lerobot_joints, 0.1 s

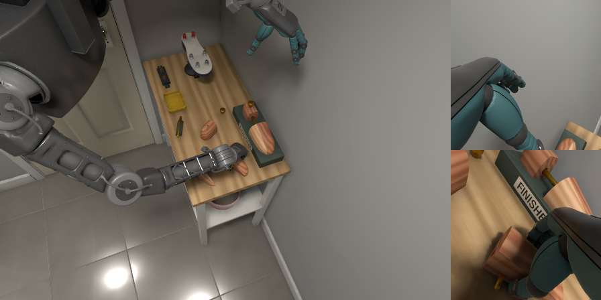R joints 35 6 -62 56 54 -39 -33, 513 67 19, 1 0 -100, 41 91 0, 50, tips 16 14 124, 21 80 125, 4 78 125, -13 76 121. L joints 96 28 -68 95 63 -98 60, 578 71 598, 0 0 -100, -100 0 0, 96, tips 15 12 123, 21 -106 124, 4 -106 125, -13 -107 122. Torso joints 630. Base. Camera 558 -513 1108, -7 49 -87, 98 21 4
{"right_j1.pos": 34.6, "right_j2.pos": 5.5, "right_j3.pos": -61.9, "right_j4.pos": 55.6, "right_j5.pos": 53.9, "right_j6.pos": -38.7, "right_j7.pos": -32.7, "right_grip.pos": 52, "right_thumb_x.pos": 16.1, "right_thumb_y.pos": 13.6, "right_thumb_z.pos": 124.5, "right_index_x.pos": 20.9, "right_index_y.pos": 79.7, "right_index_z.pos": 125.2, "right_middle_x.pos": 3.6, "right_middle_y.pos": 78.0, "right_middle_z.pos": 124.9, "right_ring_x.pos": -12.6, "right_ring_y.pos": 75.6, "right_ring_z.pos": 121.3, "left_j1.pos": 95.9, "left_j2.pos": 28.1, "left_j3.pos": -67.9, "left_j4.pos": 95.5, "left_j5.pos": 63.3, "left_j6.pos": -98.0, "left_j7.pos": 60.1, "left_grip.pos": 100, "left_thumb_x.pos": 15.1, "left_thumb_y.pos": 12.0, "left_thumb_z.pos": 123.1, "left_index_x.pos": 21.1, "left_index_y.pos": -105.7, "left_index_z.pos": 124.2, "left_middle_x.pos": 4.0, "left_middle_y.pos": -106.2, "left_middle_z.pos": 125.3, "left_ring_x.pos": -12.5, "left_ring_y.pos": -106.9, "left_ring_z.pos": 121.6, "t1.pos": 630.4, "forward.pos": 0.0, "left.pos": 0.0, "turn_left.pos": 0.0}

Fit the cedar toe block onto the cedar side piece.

{"right_j1.pos": 33.3, "right_j2.pos": 8.1, "right_j3.pos": -62.0, "right_j4.pos": 61.8, "right_j5.pos": 49.5, "right_j6.pos": -40.1, "right_j7.pos": -26.9, "right_grip.pos": 37, "right_thumb_x.pos": 16.6, "right_thumb_y.pos": 35.5, "right_thumb_z.pos": 120.9, "right_index_x.pos": 20.8, "right_index_y.pos": 67.0, "right_index_z.pos": 123.3, "right_middle_x.pos": 3.9, "right_middle_y.pos": 70.6, "right_middle_z.pos": 123.1, "right_ring_x.pos": -12.5, "right_ring_y.pos": 72.6, "right_ring_z.pos": 120.7, "left_j1.pos": 95.8, "left_j2.pos": 28.1, "left_j3.pos": -67.9, "left_j4.pos": 95.5, "left_j5.pos": 63.3, "left_j6.pos": -98.0, "left_j7.pos": 60.2, "left_grip.pos": 100, "left_thumb_x.pos": 15.1, "left_thumb_y.pos": 12.0, "left_thumb_z.pos": 123.1, "left_index_x.pos": 21.1, "left_index_y.pos": -105.7, "left_index_z.pos": 124.2, "left_middle_x.pos": 4.0, "left_middle_y.pos": -106.2, "left_middle_z.pos": 125.3, "left_ring_x.pos": -12.5, "left_ring_y.pos": -106.9, "left_ring_z.pos": 121.6, "t1.pos": 630.5, "forward.pos": -0.1, "left.pos": -0.1, "turn_left.pos": 0.0}
